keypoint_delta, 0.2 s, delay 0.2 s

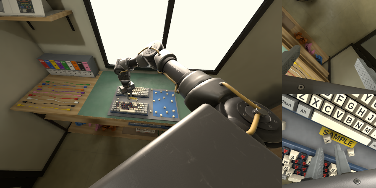R -98 623 493, 8 99 -12, 83 0 56, 22. L -584 263 2, 0 100 0, -84 0 -54, 110. Head -33 50. Camera 1458, 0 77 64, 100 0 0

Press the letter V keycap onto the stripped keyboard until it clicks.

R499517501 L501500500499499500499499500
